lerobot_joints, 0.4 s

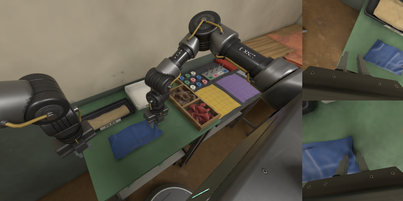R joints 101 8 -124 111 -57 -1 16, 439 -92 17, 0 -1 -100, -10 -99 1, 26. L joints 116 30 -125 122 -61 8 5, 452 230 117, 0 0 -100, 14 -99 0, 26. Torso joints 753. Base. Camera 161 175 615, 52 -43 -74, -60 -80 5
{"right_j1.pos": 100.8, "right_j2.pos": 7.7, "right_j3.pos": -123.7, "right_j4.pos": 111.1, "right_j5.pos": -56.7, "right_j6.pos": -0.7, "right_j7.pos": 15.7, "right_grip.pos": 24, "left_j1.pos": 115.7, "left_j2.pos": 30.3, "left_j3.pos": -124.9, "left_j4.pos": 121.9, "left_j5.pos": -60.7, "left_j6.pos": 8.2, "left_j7.pos": 5.0, "left_grip.pos": 24, "t1.pos": 753.2, "forward.pos": 0.0, "left.pos": 0.0, "turn_left.pos": 0.0}

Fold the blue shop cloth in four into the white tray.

{"right_j1.pos": 103.2, "right_j2.pos": 9.7, "right_j3.pos": -122.7, "right_j4.pos": 113.9, "right_j5.pos": -57.6, "right_j6.pos": 0.6, "right_j7.pos": 16.3, "right_grip.pos": 24, "left_j1.pos": 112.0, "left_j2.pos": 24.2, "left_j3.pos": -123.4, "left_j4.pos": 119.9, "left_j5.pos": -59.7, "left_j6.pos": 6.3, "left_j7.pos": 1.7, "left_grip.pos": 24, "t1.pos": 753.2, "forward.pos": 0.0, "left.pos": 0.0, "turn_left.pos": 0.0}
